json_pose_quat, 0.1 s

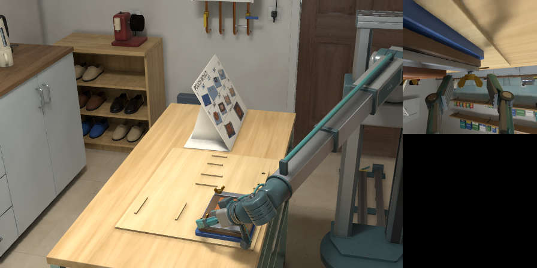R 859 -549 67, -42 -73 -54, 87 -50 0, 52. Base. Camera 2163 -218 996, -87 -23 -43, -25 97 -2
{"arm": {"position": [0.859, -0.549, 0.067], "rotation": [0.240, 0.759, 0.441, -0.415], "gripper": 0.052}, "base": [0.000, 0.000, 0.000]}

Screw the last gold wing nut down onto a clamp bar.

{"arm": {"position": [0.863, -0.542, 0.082], "rotation": [0.240, 0.759, 0.441, -0.414]}}
